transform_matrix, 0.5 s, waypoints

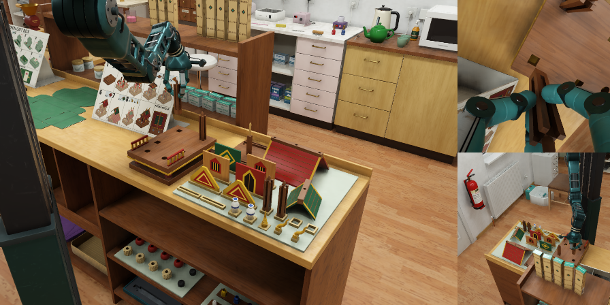R 409 490 1081, -4 -4 -100, -86 -50 5, 11, tips 0 -6 151, 16 9 152, -14 8 152. Base. Camera 5 -866 1627, 36 79 -50, 91 -40 2
matrix: 0.505 -0.862 -0.037 0.409 -0.863 -0.504 -0.039 0.490 0.015 0.052 -0.999 1.081; gripper: 0.011; thumb: 0.000 -0.006 0.151; index: 0.016 0.009 0.152; middle: -0.014 0.008 0.152
base: 0.000 0.000 0.000

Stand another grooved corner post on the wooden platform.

matrix: 0.509 -0.860 -0.035 0.408 -0.861 -0.508 -0.029 0.488 0.007 0.045 -0.999 1.016; gripper: 0.000; thumb: 0.000 0.001 0.147; index: 0.003 0.003 0.146; middle: -0.001 -0.001 0.145
